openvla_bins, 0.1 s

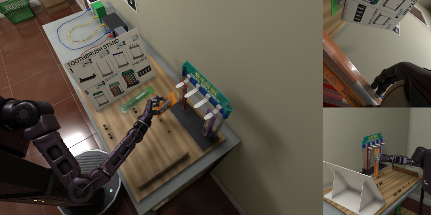R 13 -19 826, 91 -30 28, -36 -91 22, 23, tips 14 20 104, 20 60 105, 6 51 105, -9 36 47, -18 35 43. Base. Camera 893, -4 -51 -86

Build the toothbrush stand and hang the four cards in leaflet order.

131 132 125 125 136 117 26 128 128 128 128 128 128 128 128 128 128 128 128 128 128 128 128 128 128
